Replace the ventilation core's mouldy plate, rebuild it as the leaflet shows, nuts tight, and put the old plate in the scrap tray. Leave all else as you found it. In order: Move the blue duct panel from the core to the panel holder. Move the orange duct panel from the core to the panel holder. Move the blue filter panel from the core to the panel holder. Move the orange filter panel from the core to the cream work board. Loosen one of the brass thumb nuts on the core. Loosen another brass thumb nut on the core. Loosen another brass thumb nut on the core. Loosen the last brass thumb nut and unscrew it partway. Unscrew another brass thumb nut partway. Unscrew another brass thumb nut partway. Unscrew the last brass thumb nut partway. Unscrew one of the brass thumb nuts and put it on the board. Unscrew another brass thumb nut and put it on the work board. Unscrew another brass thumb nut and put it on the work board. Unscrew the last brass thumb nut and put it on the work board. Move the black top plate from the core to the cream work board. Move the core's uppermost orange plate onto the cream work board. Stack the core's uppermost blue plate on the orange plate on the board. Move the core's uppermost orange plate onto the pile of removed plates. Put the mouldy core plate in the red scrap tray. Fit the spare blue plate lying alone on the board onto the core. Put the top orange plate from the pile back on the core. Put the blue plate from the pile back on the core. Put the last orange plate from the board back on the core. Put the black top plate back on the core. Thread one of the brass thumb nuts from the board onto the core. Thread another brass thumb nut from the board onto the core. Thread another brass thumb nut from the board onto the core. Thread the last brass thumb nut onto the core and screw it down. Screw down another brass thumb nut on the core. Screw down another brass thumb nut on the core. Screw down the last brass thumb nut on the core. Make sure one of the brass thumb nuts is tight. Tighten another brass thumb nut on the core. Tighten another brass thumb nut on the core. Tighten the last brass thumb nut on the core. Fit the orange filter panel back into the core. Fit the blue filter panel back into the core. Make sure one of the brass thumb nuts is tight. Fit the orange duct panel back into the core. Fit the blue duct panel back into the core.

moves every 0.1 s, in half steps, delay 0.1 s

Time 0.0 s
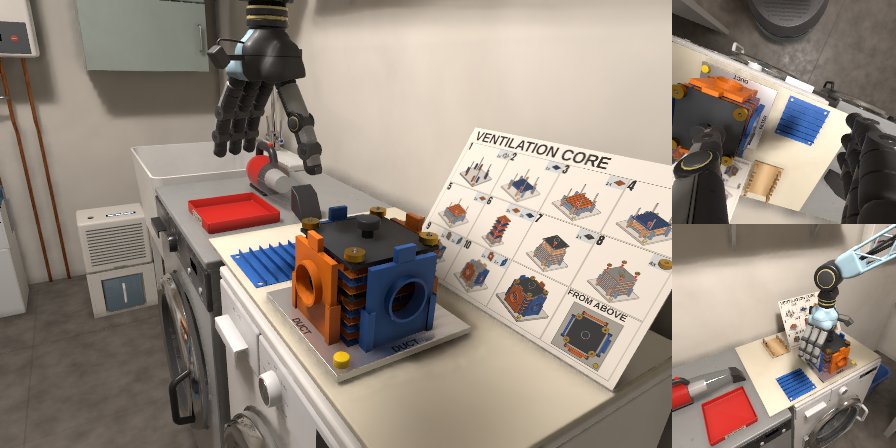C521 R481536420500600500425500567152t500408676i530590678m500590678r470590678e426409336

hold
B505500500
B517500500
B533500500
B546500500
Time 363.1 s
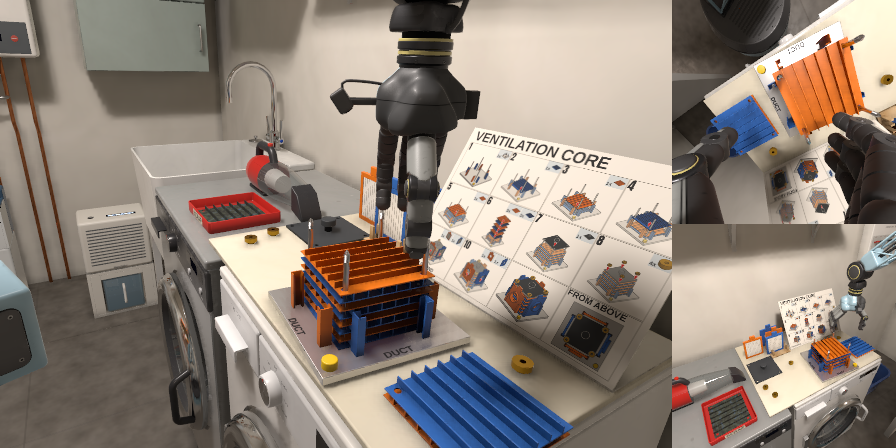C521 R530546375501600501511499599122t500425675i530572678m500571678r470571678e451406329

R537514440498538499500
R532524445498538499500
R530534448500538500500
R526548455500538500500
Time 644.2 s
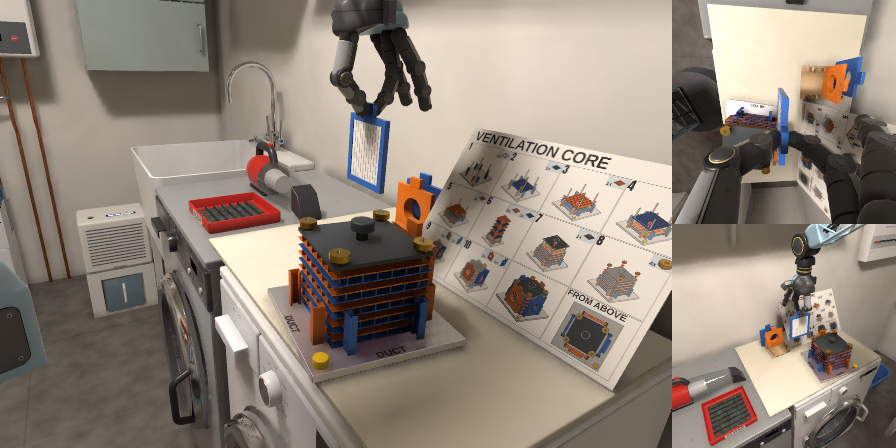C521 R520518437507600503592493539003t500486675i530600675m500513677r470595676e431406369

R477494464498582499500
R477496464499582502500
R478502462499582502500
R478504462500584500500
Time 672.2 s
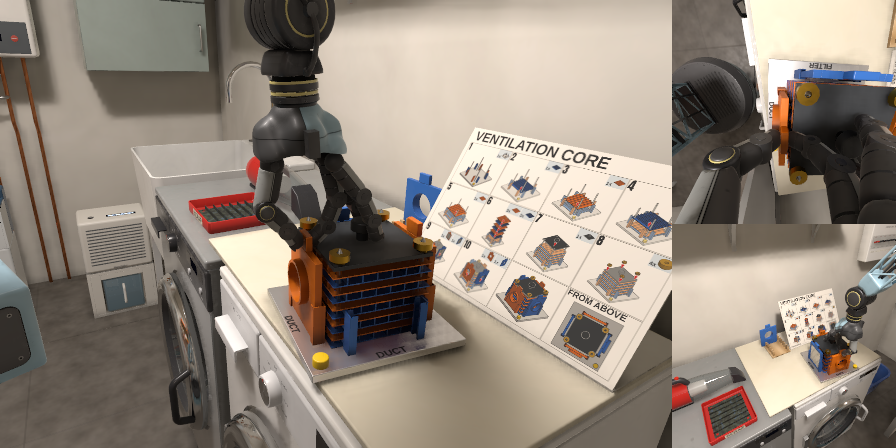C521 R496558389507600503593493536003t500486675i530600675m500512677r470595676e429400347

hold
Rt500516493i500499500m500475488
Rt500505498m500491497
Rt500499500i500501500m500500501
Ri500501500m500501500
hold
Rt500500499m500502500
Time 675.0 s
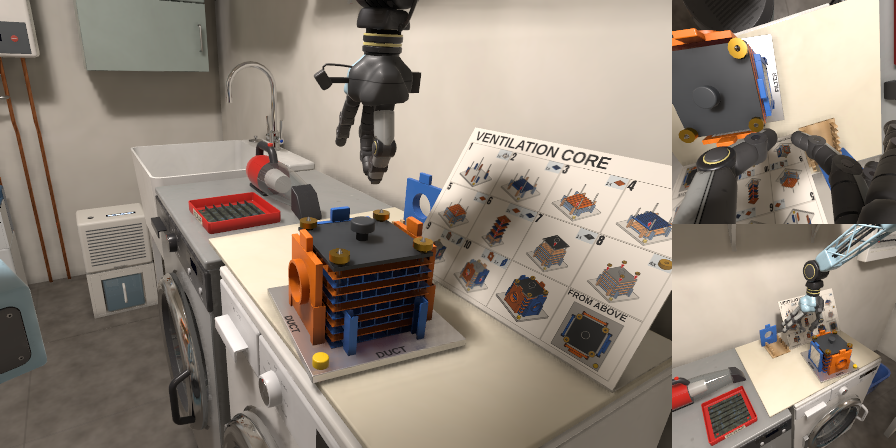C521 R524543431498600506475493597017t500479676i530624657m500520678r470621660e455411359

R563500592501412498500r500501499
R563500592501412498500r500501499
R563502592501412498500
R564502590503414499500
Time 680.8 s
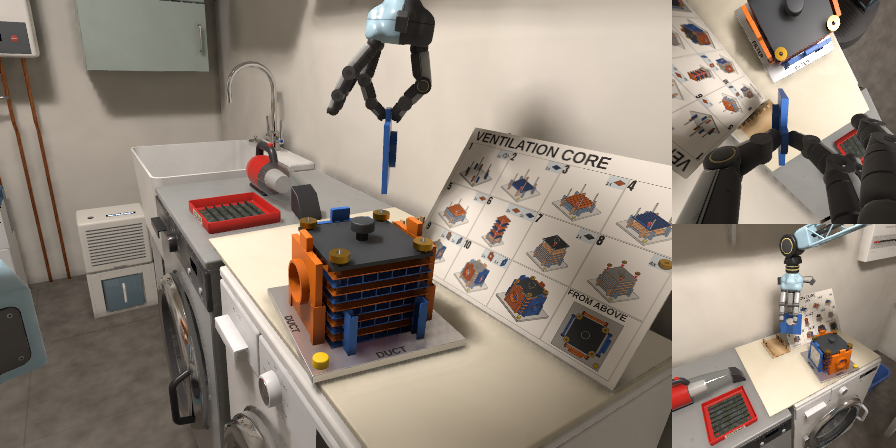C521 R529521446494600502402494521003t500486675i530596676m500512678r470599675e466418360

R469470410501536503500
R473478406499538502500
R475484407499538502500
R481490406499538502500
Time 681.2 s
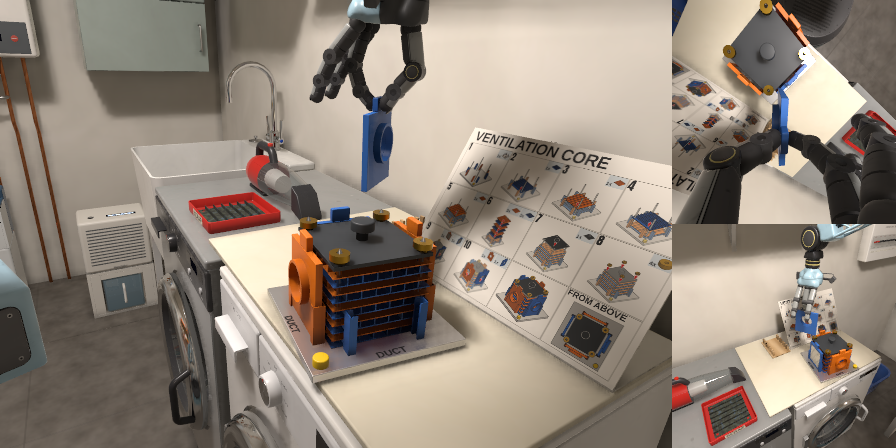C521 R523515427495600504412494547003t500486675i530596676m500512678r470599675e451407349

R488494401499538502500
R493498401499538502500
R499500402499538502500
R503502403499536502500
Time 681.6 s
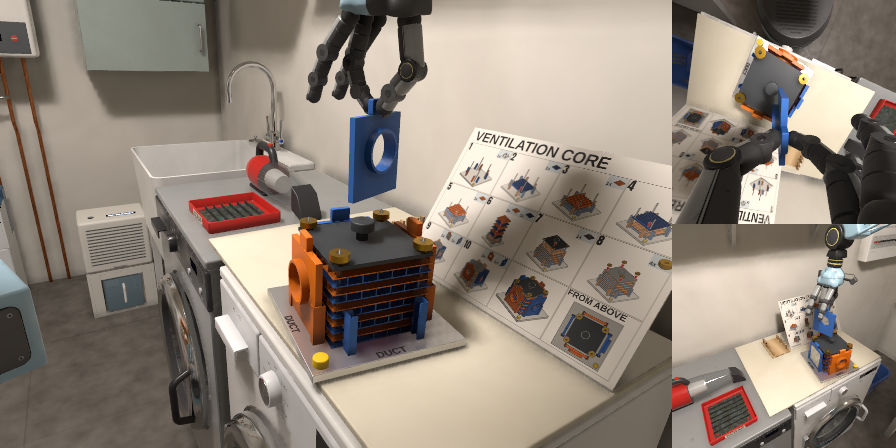C521 R520514406496600506429493570003t500486675i530596676m500512678r470599675e438401340

R508504403499536502500
R511508409497534501500
R512510419498532499500
R510516434500528500500
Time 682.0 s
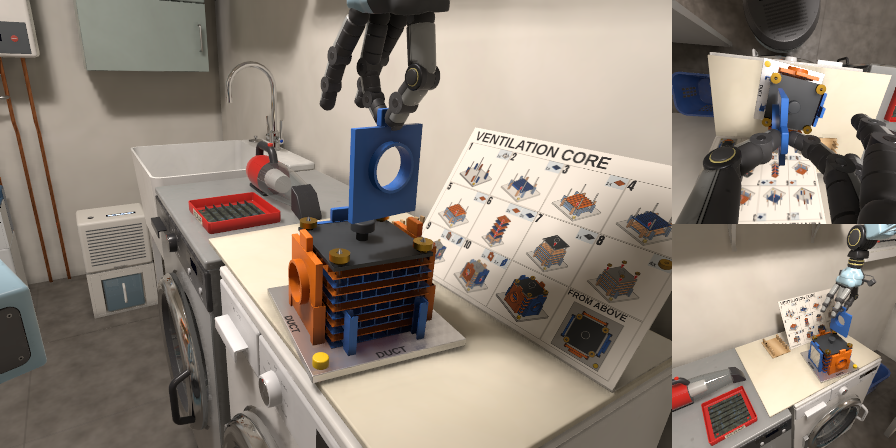C521 R522516386497600506450493586003t500486675i530596676m500512678r470599675e430399335

R509520448500522500500
R507532467497516501500
R506542482498510499500
R503556495
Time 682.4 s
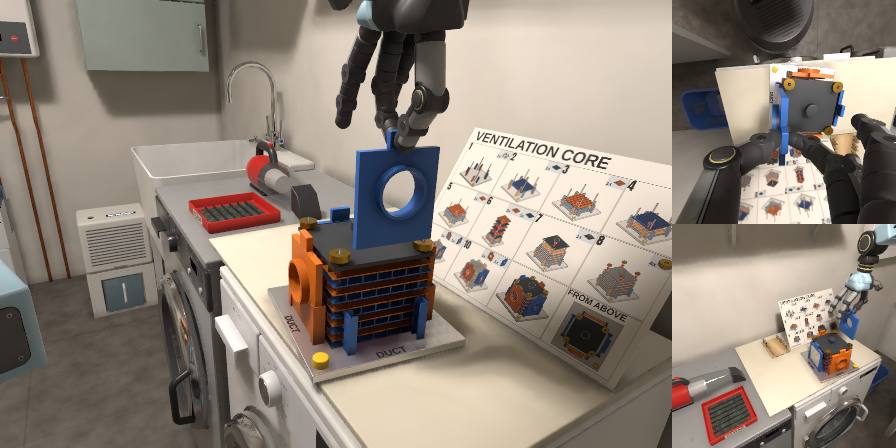C521 R524521377498600507464493593003t500486675i530596676m500512678r470599675e430399334

R500564500
R500564500500500500500
R500554500
R500542500
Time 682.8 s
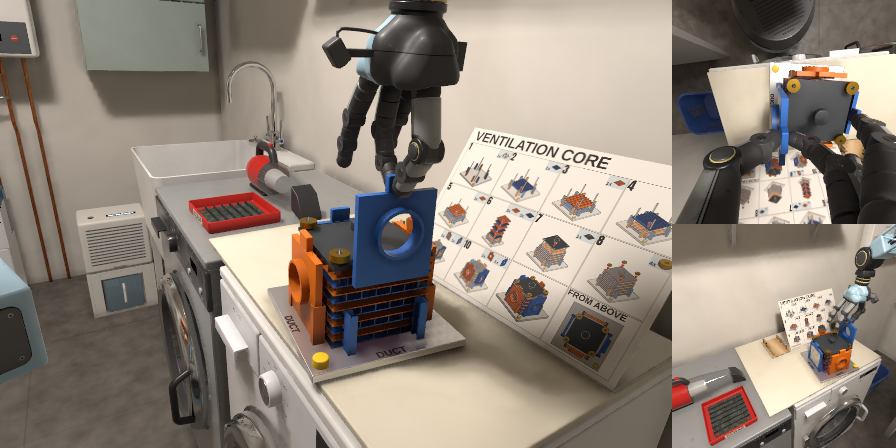C521 R525535376498600507465493593003t500486675i530596676m500512678r470599675e436400334

R500530500
R500516500
hold
hold
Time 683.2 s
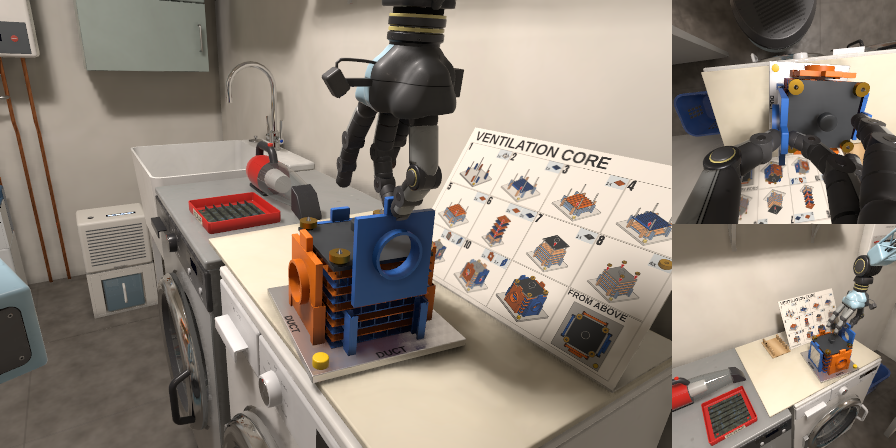C521 R524540376498600507465493593003t500486675i530596676m500512678r470599675e441402335

hold
R500500500
R499502497501500503500e507502492
R499506497e510504490
R501508498e510504494
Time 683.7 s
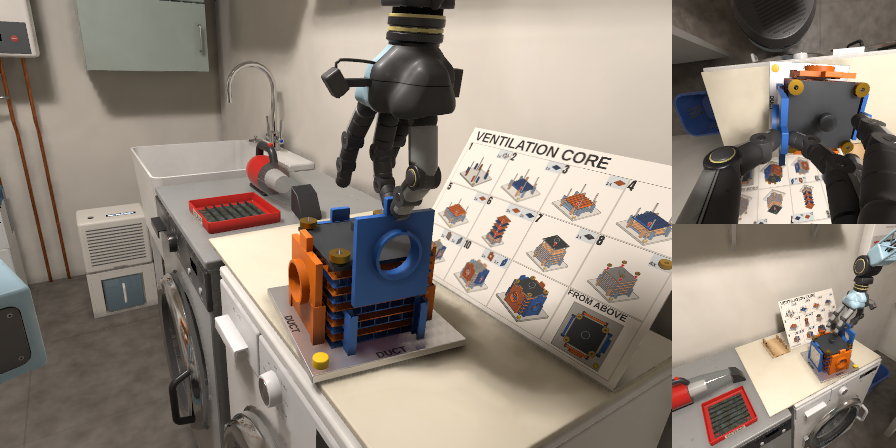C521 R524541376497600507465492593003t500486675i530596676m500512678r470599675e441402335

R500510500e507502500
R500510500e508502502
R500510500
R500510500
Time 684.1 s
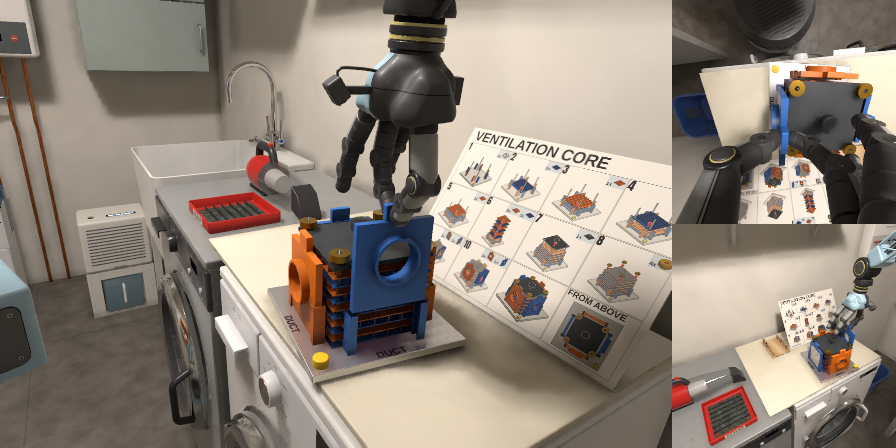C521 R524543376497600507465492593003t500486675i530596676m500512678r470599675e443402334

R498512499
R498512499
R500510500
R500510500
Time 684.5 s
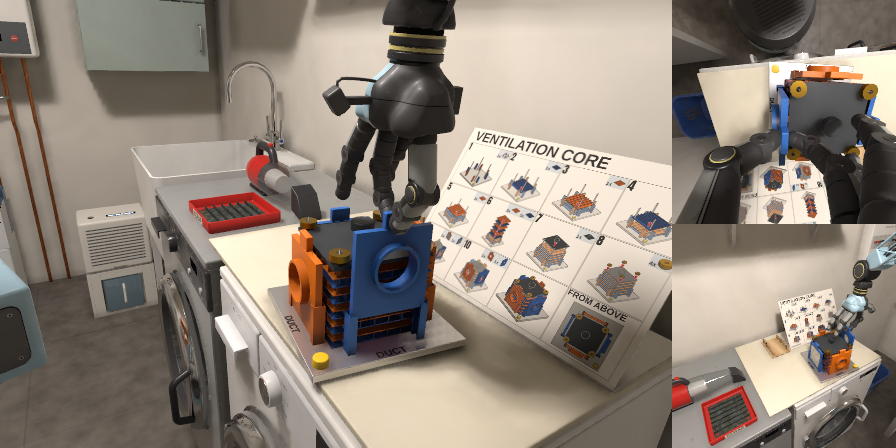C521 R524545376497600507465492593003t500486675i530596676m500512678r470599675e445403334

R500510500
hold
hold
hold
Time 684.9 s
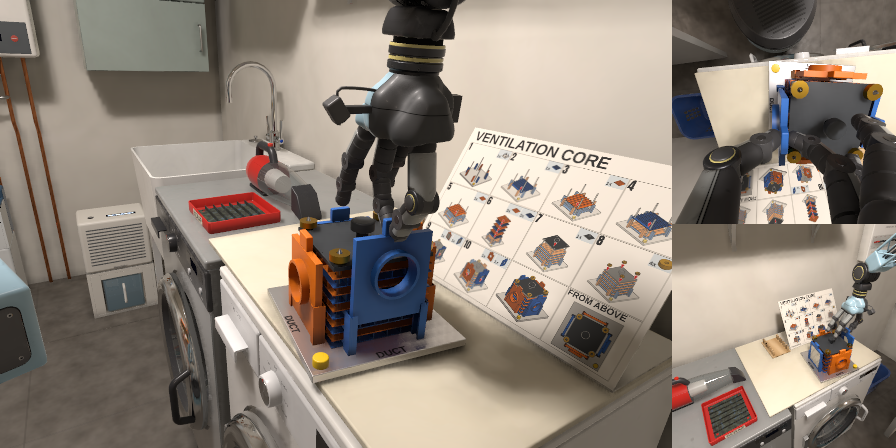C521 R524547376497600507465492593003t500486675i530596676m500512678r470599675e446404334

R500516500
R500532500
R500542500
R500538500
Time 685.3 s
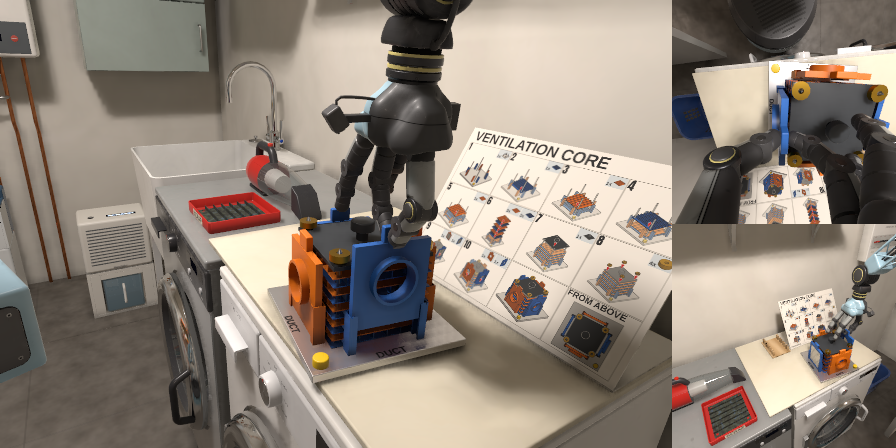C521 R524551376497600507465492593003t500486675i530596676m500512678r470599675e448404335

R500532500
R500526500
R500514500
hold
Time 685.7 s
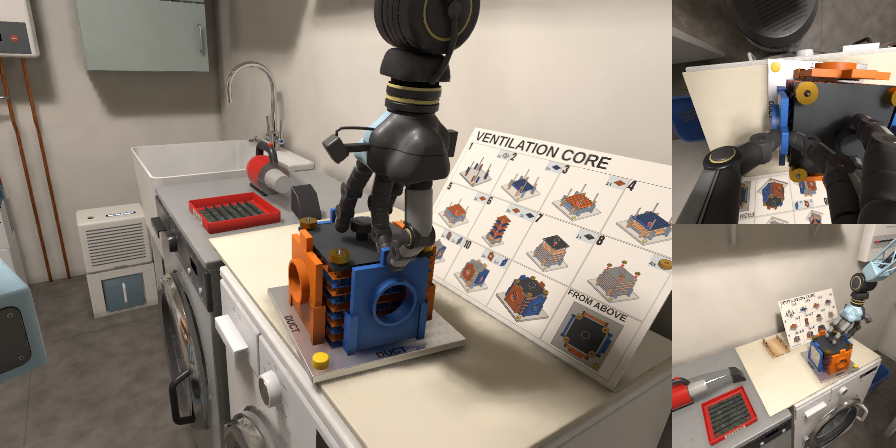C521 R525558376497600507465492593003t500486675i530596676m500512678r470599675e453407336

hold
R500500500
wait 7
Rt500520490i500499501m500469483r500499500
Rt500510496i500499500m500484493
Rt500499500i500500499m500499500r500501500
Ri500501500m500501500r500501500
Ri500501500
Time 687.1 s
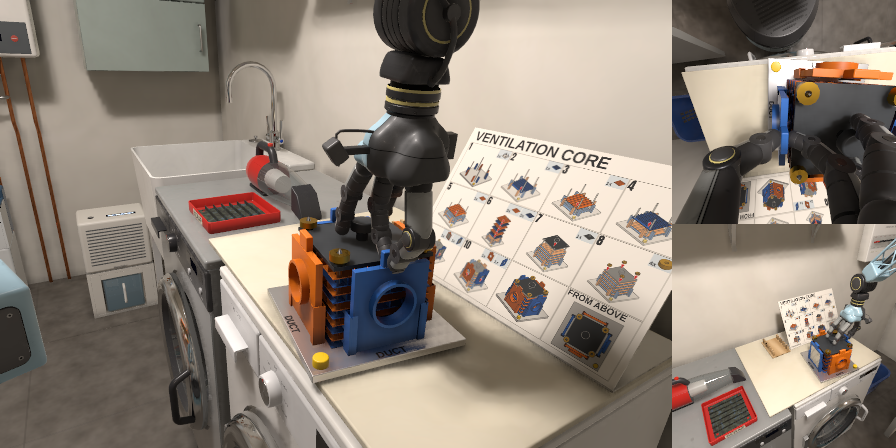C521 R525558376497600507465492593005t500485676i530595676m500513678r470598675e453407336

Rt500500499m500501500
Rt500499499m500502500
Rt500495499i500503498m500506500r500503498
Rt500491500i500516491m500512500r500514492
Rt500486500i500517490m500518501r500519487
Rt500487501i500516490m500522502r500518487
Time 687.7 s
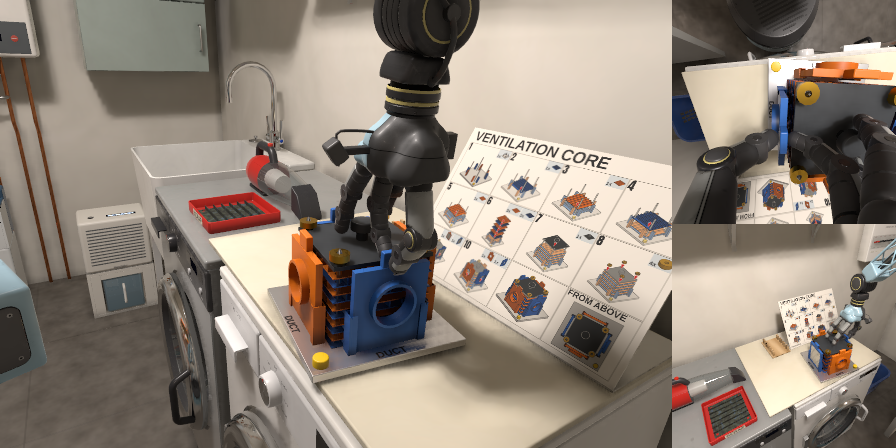C521 R525558376497600507465492593013t500479675i530600673m500516676r470603673e453407336

Rt500488501i500513491m500523501r500510492
Rt500489501i500510492m500522500r500509493
Rt500489500i500508493m500520499r500508493
Ri500505496m500507500
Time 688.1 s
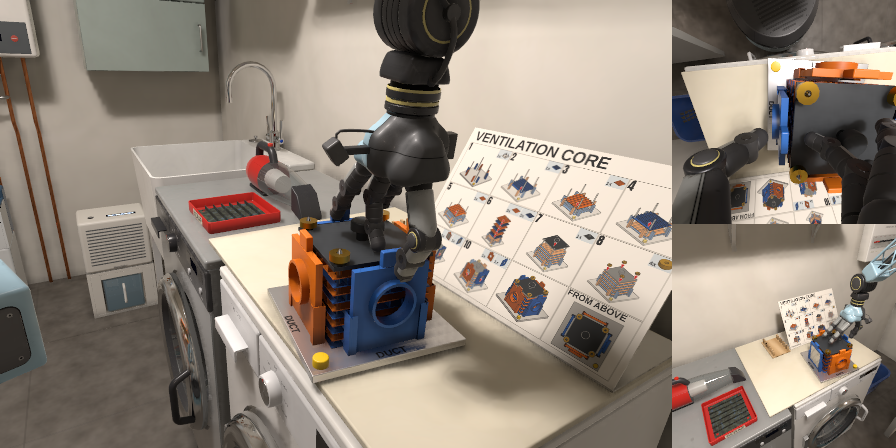C521 R525558376497600507465492593053t500465676i530619661m500541678r470619662e453407336

Rm500495501r500503497
Rt500498500m500491501
hold
Rm500495500
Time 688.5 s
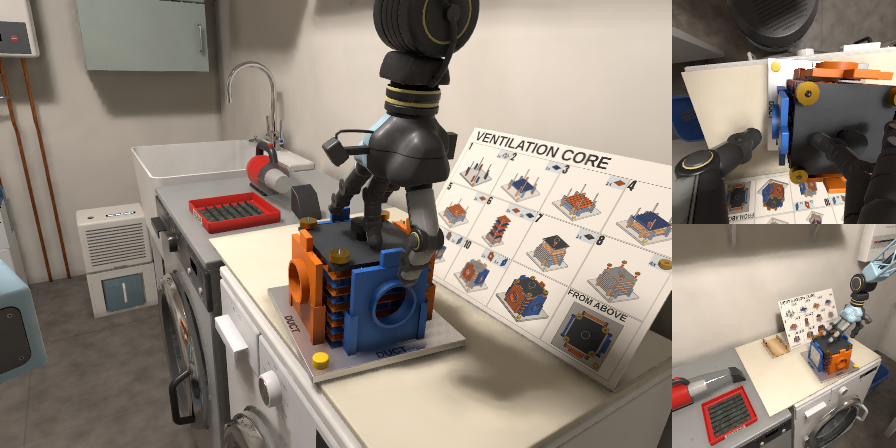C521 R525558376497600507465492593064t500457676i530625657m500545678r470624658e453407336

hold
Rm500497500
R500488500m500497500
R500470500
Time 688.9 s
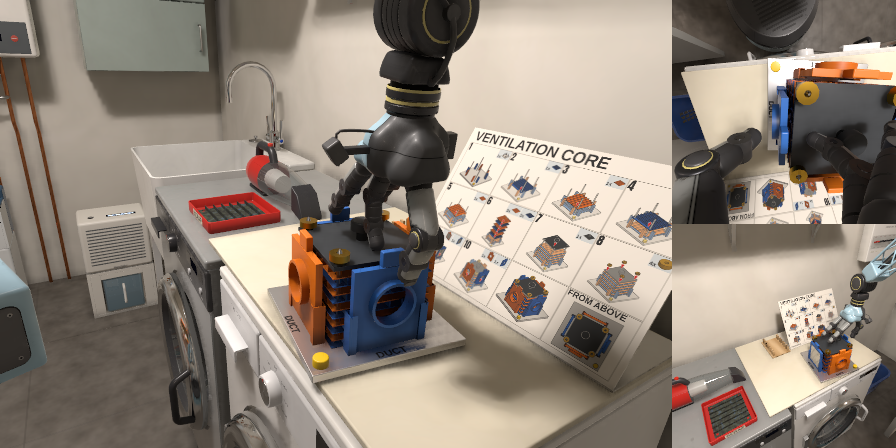C521 R524558376497600507465492593060t500457676i530624657m500541678r470624657e453407336

R497450501500498500500m500499500
R497434501m500501500
R497428494
R491432483
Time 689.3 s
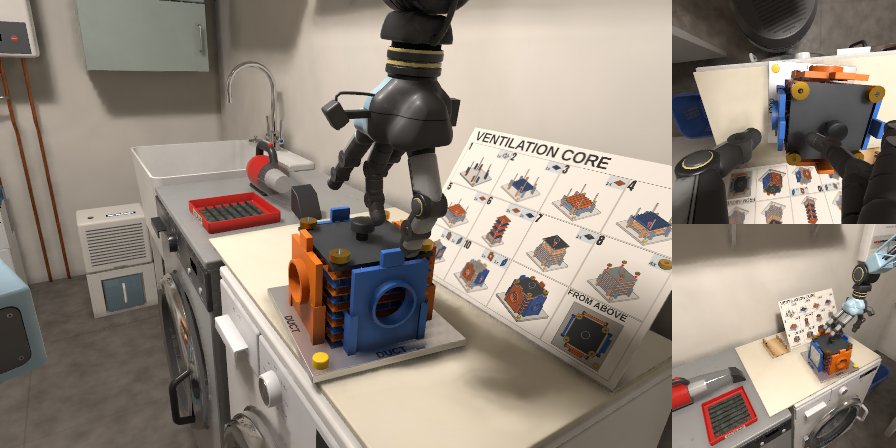C521 R524546376497600507464492593059t500457676i530624657m500540678r470624657e446404334

R481446468
R471458451
R464466438
R460470433
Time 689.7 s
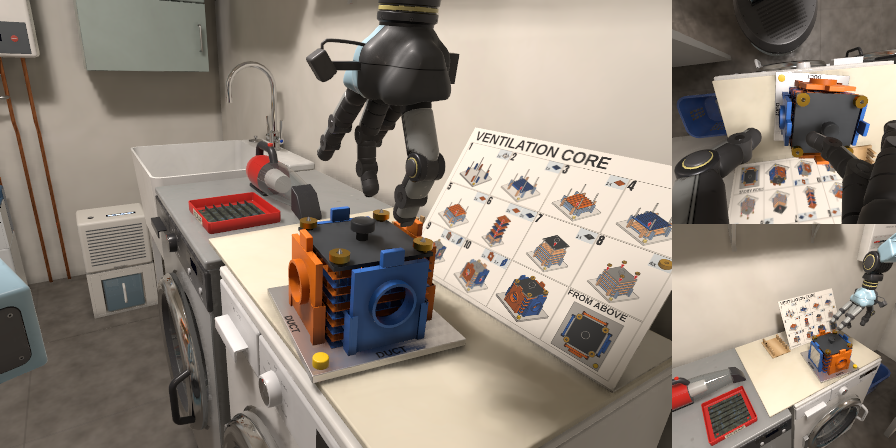C521 R520535368497600508464492593059t500457676i530624657m500540678r470624657e434399332

R463476437
R467480446
R475482455
R480486463
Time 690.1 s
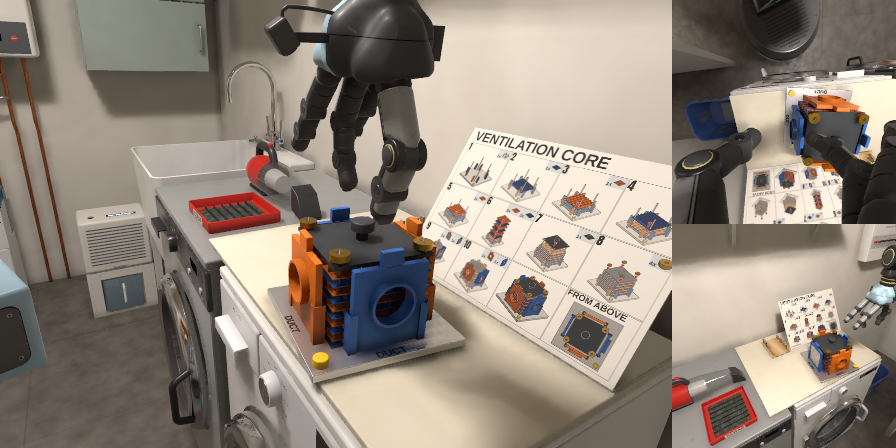C521 R512530355497600508464492593059t500457676i530624657m500540678r470624657e421397330

R488492477
R494496490
hold
hold
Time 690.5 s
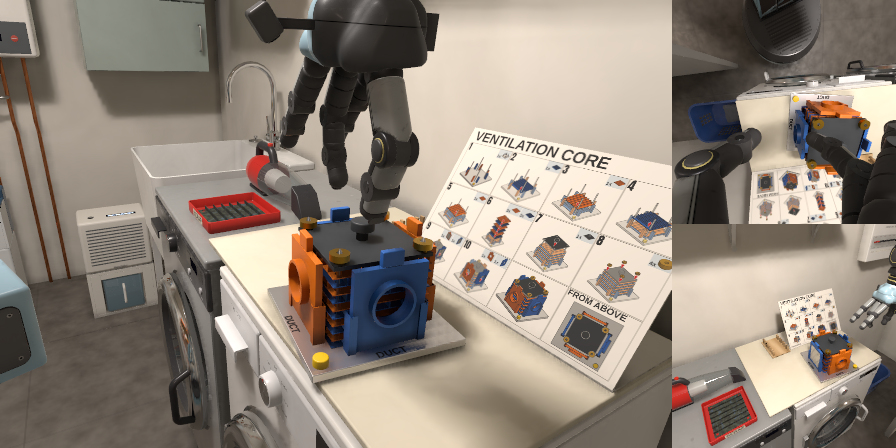C521 R510528351497600508464492593059t500457676i530624657m500540678r470624657e416396329

hold
hold
hold
hold
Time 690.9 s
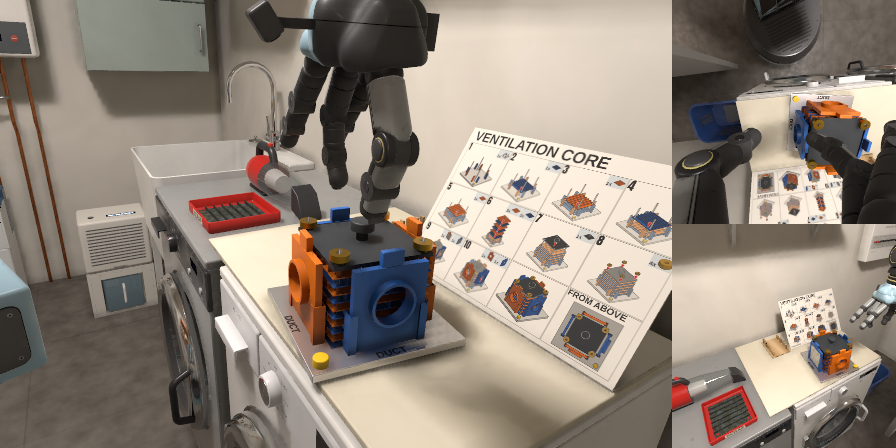C521 R510528351497600507464492593059t500457676i530624657m500540678r470624657e417396329

hold
hold
hold
hold
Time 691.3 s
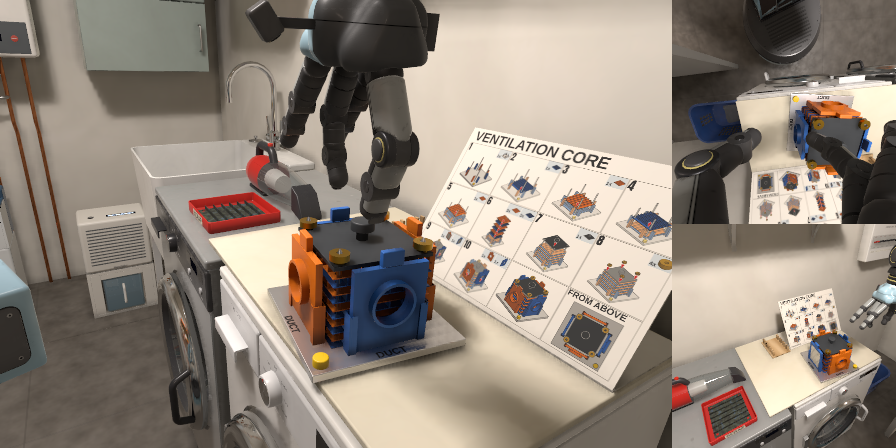C521 R510528351497600507464492593059t500457676i530624657m500540678r470624657e417396329

done
